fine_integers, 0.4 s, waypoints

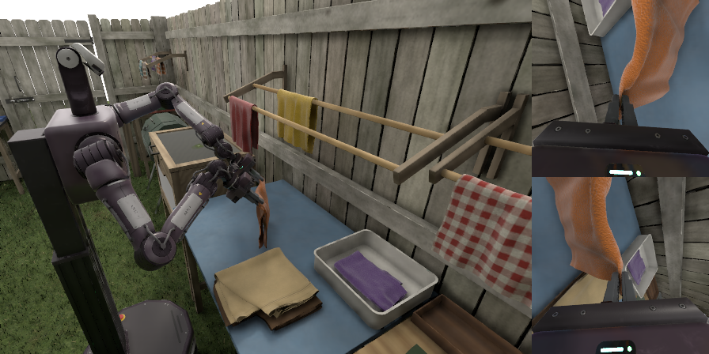R 557 -266 250, 65 -33 -68, 60 -31 73, 5. L 646 -99 250, 66 -33 -68, -60 30 -74, 5. Base. Camera 150 -1094 811, 42 79 -44, 88 -47 -1
55747,-26626,24995,20334,12444,5476,495,64571,-9880,25037,-13341,21669,-9520,481,0,0,0

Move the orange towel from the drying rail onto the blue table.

57771,-27022,22334,20836,12045,5094,297,67138,-10784,22325,-12954,22318,-9417,216,0,-21,1
